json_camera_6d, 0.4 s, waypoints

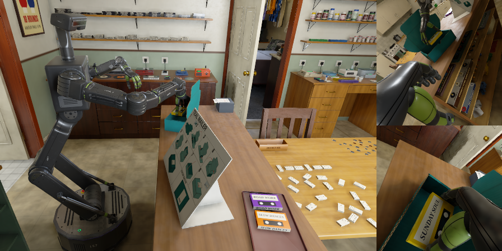R -51 -96 1439, -7 89 44, 30 -41 86, 96, tips 15 -15 122, 21 107 123, 4 106 124, -13 106 122, -28 102 104. L -409 -283 1699, 15 95 28, -75 -8 66, 72, tips 15 -3 124, 21 -90 125, 4 -90 125, -13 -91 122, -27 -92 108. Base. Camera 1538, 3 -90 -44
{"right": {"position": [-0.051, -0.096, 1.439], "rotation": [-0.951, -0.194, 0.241, 0.302, -0.406, 0.863], "gripper": 0.096, "thumb": [0.015, -0.015, 0.122], "index": [0.021, 0.107, 0.123], "middle": [0.004, 0.106, 0.124], "ring": [-0.013, 0.106, 0.122], "little": [-0.028, 0.102, 0.104]}, "left": {"position": [-0.409, -0.283, 1.699], "rotation": [-0.648, 0.314, -0.694, -0.746, -0.077, 0.662], "gripper": 0.072, "thumb": [0.015, -0.003, 0.124], "index": [0.021, -0.090, 0.125], "middle": [0.004, -0.090, 0.125], "ring": [-0.013, -0.091, 0.122], "little": [-0.027, -0.092, 0.108]}, "base": [0.000, 0.000, 0.000]}

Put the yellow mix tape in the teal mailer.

{"right": {"position": [-0.045, -0.037, 1.478], "rotation": [-0.958, -0.181, 0.224, 0.281, -0.415, 0.866], "gripper": 0.092, "thumb": [0.014, -0.001, 0.126], "index": [0.021, 0.098, 0.126], "middle": [0.004, 0.104, 0.125], "ring": [-0.013, 0.101, 0.123], "little": [-0.028, 0.102, 0.104]}, "left": {"position": [-0.409, -0.283, 1.698], "rotation": [-0.648, 0.314, -0.694, -0.746, -0.077, 0.662], "gripper": 0.072, "thumb": [0.015, -0.003, 0.124], "index": [0.021, -0.090, 0.125], "middle": [0.004, -0.090, 0.125], "ring": [-0.013, -0.090, 0.122], "little": [-0.027, -0.091, 0.108]}, "base": [0.000, 0.000, 0.000]}
